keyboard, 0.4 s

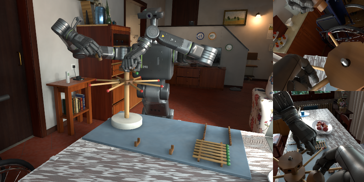R -202 67 1031, 52 76 38, 66 -8 -74, 30, tips 15 25 124, 24 69 125, 6 69 126, -10 43 56, -22 42 51. L -24 155 988, 1 100 -3, 92 0 39, 7, tips 17 -31 106, 18 -63 107, 6 -43 73, -10 -41 63, -21 -39 57. Base. Camera 476, 0 24 97, 100 -1 0

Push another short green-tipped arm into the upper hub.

R> a1 x15 L> d28 r31 s11 k1 e1 j3 middle 0 0 1 ring 0 0 1 little -1 0 1
